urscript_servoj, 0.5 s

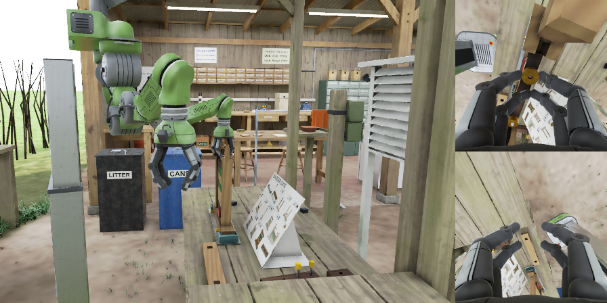R joints 83 8 87 18 118 151 -114, 140 -676 1137, 1 0 -100, -85 53 -1, 34, tips 19 -25 147, 18 25 147, -18 24 146, -18 -25 147. L joints -12 12 55 42 126 140 -41, 577 94 1032, 0 0 -100, 100 3 0, 23, tips 18 18 146, 18 -21 146, -18 -6 146, -18 6 146. Torso joints 828. Base. Camera -75 -1495 1364, 38 91 -18, 92 -39 1
servoj([1.4569, 0.1415, 1.5249, 0.3220, 2.0576, 2.6396, -1.9883]) # right
rq_move(186) # right
set_thumb([0.019, -0.025, 0.147]) # right
set_index([0.018, 0.025, 0.147]) # right
set_middle([-0.018, 0.024, 0.146]) # right
set_ring([-0.018, -0.025, 0.147]) # right
servoj([-0.2031, 0.2140, 0.9646, 0.7251, 2.1999, 2.4450, -0.7073]) # left
rq_move(208) # left
set_thumb([0.018, 0.018, 0.146]) # left
set_index([0.018, -0.021, 0.146]) # left
set_middle([-0.018, -0.006, 0.146]) # left
set_ring([-0.018, 0.006, 0.146]) # left
set_torso([0.828])
set_base([0.000, 0.000, 0.0000])

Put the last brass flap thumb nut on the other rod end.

servoj([1.4575, 0.1425, 1.5237, 0.3218, 2.0581, 2.6392, -1.9884]) # right
set_middle([-0.018, 0.025, 0.146]) # right
set_ring([-0.018, -0.024, 0.147]) # right
servoj([-0.2021, 0.2560, 0.8747, 0.7865, 2.1801, 2.4633, -0.3712]) # left
rq_move(240) # left
set_thumb([0.018, 0.011, 0.143]) # left
set_index([0.018, -0.011, 0.143]) # left
set_middle([-0.018, 0.003, 0.141]) # left
set_ring([-0.018, -0.003, 0.142]) # left
set_base([0.000, 0.000, -0.0002])
